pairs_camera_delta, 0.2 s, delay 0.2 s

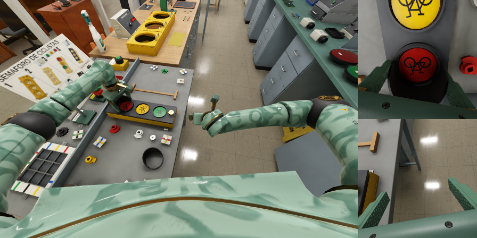R 114 -16 591, -2 -15 99, 100 0 2, 107. L -305 -85 661, 0 53 85, -44 76 -47, 87. Base. Camera 591, 0 -53 -85

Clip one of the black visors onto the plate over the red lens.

R: position x=-1 y=-1 z=+2 rotation rx=-0.1 ry=+0.0 rz=+0.0 | L: position x=-1 y=+8 z=+12 rotation rx=-0.1 ry=+0.3 rz=-0.2 grip=-10 | base forward=+0 left=+0 turn_left=+0.0
